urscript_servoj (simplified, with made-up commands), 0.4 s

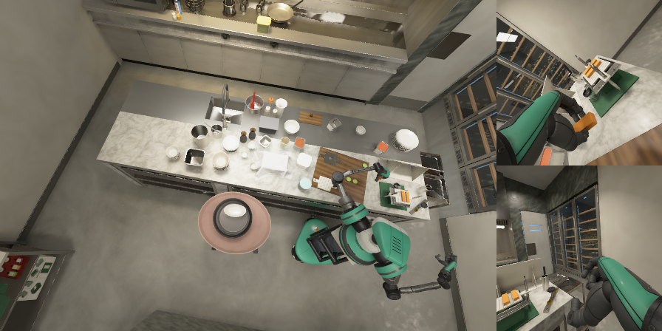R joints -3 40 38 122 82 -58 21, 457 -355 320, 51 66 -55, 84 -25 48, 27, tips 17 18 107, 16 76 108, 6 44 74, -10 40 66, -22 39 60. L joints 51 72 -37 99 92 -60 -31, 532 329 226, 26 3 -97, -68 72 -16, 20, tips 15 -28 124, 24 -62 126, 6 -63 125, -10 -43 56, -22 -42 51. Torso joints 372. Base. Camera -873 415 1925, 22 30 -93, 88 -48 5
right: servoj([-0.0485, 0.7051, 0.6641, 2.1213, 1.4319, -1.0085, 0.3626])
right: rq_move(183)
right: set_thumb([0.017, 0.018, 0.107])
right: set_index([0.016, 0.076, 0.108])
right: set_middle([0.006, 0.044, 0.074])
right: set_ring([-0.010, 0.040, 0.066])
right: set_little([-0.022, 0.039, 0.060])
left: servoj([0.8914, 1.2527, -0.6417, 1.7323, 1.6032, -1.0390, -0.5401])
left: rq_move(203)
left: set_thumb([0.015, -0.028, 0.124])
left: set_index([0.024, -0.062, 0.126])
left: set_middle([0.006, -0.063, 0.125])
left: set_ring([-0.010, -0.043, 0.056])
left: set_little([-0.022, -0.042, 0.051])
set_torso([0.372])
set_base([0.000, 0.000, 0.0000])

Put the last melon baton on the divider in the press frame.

right: servoj([-0.0485, 0.7045, 0.6647, 2.1208, 1.4334, -1.0088, 0.3615])
right: set_thumb([0.017, 0.017, 0.106])
right: set_middle([0.006, 0.044, 0.073])
right: set_little([-0.021, 0.039, 0.060])
left: servoj([1.1010, 0.9758, -0.7293, 1.7171, 1.3153, -1.1853, -0.2533])
left: rq_move(241)
left: set_thumb([0.016, -0.040, 0.121])
left: set_index([0.023, -0.055, 0.124])
left: set_middle([0.006, -0.058, 0.123])
left: set_ring([-0.011, -0.043, 0.056])
left: set_little([-0.021, -0.041, 0.052])
set_base([0.000, 0.000, -0.0001])
